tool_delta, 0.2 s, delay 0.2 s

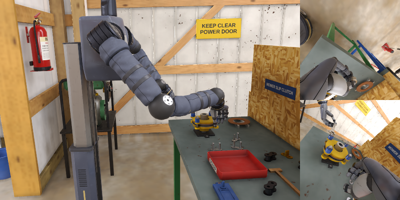R 315 428 1230, 8 98 19, 36 -21 91, 18, tips 15 30 125, 21 63 125, 4 63 125, -12 64 122, -27 66 109. L 238 439 1664, 99 13 -9, 13 -99 0, 0, tips 16 -39 123, 20 -51 124, 4 -55 126, -13 -52 122, -28 -69 109. Base. Camera 553, -1 24 97, 100 3 0

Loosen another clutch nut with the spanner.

R500500500500500500499t500500500i500500499m500500500r500499500l500500500 L505509496500500500500t502474488i500510495m500510495r501506498l500500500 B500500500
